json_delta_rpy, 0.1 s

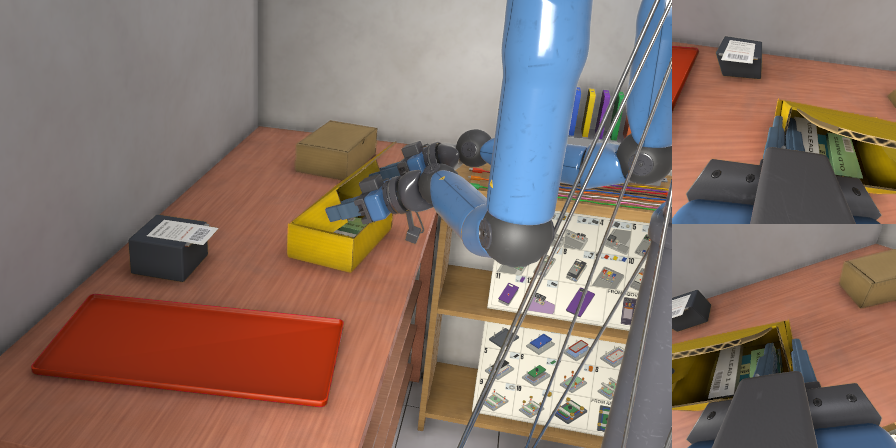R 545 -116 122, 86 23 -46, 26 -97 -1, 24. L 503 82 117, 87 23 -44, 27 -96 1, 6. Base. Camera -335 1136 725, 56 -71 -43, -77 -64 4

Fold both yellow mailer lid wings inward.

{"right": {"position": {"x": -8.9, "y": -7.3, "z": 7.8}, "rotation": {"roll": 0.0, "pitch": 0.0, "yaw": 0.9}}, "left": {"grip": 0.00}}
